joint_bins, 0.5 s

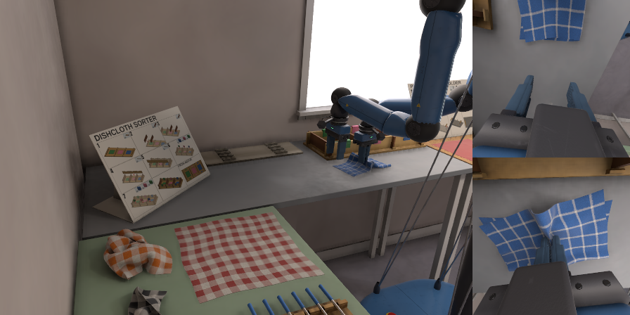R joints -47 21 64 0 -84 39, 406 131 32, 1 0 -100, 14 -99 0, 7. L joints 16 -8 111 0 -102 -106, 372 298 95, 0 0 -100, -100 0 0, 59. Torso joints 787. Base. Camera -765 1124 629, 87 -32 -38, -34 -94 0

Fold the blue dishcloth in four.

128 127 138 128 120 128 13 128 128 128 128 128 128 159 128 128 128 128
